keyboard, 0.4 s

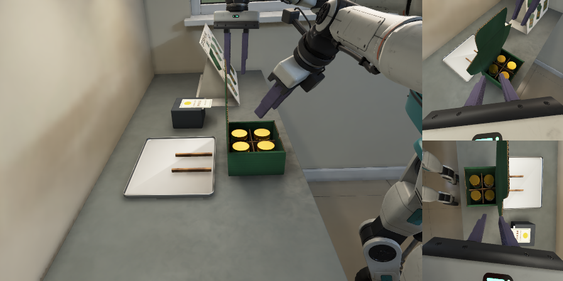R 61 289 908, -4 98 -19, -98 -1 20, 36. L 118 300 648, -34 80 49, 73 -10 67, 40. Base. Camera 523, -2 51 86, 100 5 0

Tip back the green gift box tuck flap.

R> a27 f8 w5 i5 q8 l2 L> a57 r32 w15 i10 e20 j6
